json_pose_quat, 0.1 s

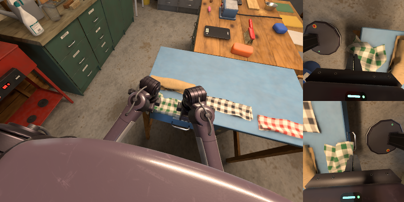R 417 -69 928, 6 0 -100, -100 1 -6, 2. L 419 101 928, 7 -1 -100, 100 0 7, 2. Base. Camera 120 18 1517, 50 14 -86, 27 -96 0
{"right": {"position": [0.417, -0.069, 0.928], "rotation": [0.022, -0.705, 0.709, -0.024], "gripper": 0.002}, "left": {"position": [0.419, 0.101, 0.928], "rotation": [0.027, 0.708, 0.706, 0.023], "gripper": 0.002}, "base": [0.000, 0.000, 0.000]}

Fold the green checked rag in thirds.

{"right": {"position": [0.418, -0.069, 0.933], "rotation": [0.027, -0.705, 0.709, -0.027], "gripper": 0.000}, "left": {"position": [0.420, 0.101, 0.931], "rotation": [0.029, 0.707, 0.706, 0.026], "gripper": 0.000}}
